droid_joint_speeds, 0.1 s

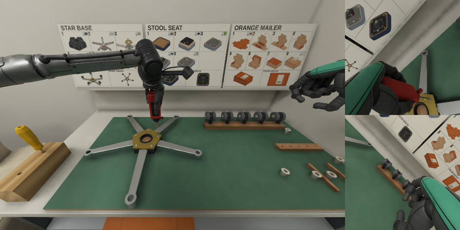R joints 118 87 -70 112 95 -86 16, 465 -359 284, 0 0 -100, 98 21 0, 11, tips 17 29 107, 18 65 107, 6 44 74, -10 40 66, -22 39 60. L joints 125 28 -99 92 75 -79 61, 603 62 200, -1 12 -99, -100 4 2, 36, tips 15 -21 124, 20 -72 125, 4 -71 125, -12 -70 120, -28 -69 109. Torso joints 170. Base. Head 0 20. Camera 194 0 432, 84 0 -54, 0 -100 0

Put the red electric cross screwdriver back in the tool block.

[0.00, -0.02, 0.00, -0.02, -0.01, 0.00, 0.00, 0.89, 0.000, 0.000, 0.000, 0.000, 0.000, 0.000, 0.000, 0.000, 0.000, 0.000, 0.000, 0.000, 0.000, 0.000, 0.000, 0.01, -0.02, -0.02, -0.03, 0.02, 0.02, -0.01, 0.79, 0.000, 0.000, 0.000, 0.000, 0.000, 0.000, 0.000, 0.000, 0.000, 0.000, 0.000, 0.000, 0.000, 0.000, 0.000, -0.002, 0.000, 0.000, 0.00, 0.00, 0.00]
